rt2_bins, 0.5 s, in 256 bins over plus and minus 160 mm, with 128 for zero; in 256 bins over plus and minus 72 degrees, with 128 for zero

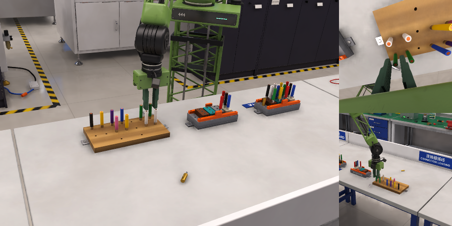R 929 -33 54, 0 0 -100, 62 -78 0, 22. Base. Camera 1939 210 583, -87 -15 -46, -20 98 6

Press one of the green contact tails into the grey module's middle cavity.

0 128 128 122 128 128 128 255 128 128 128
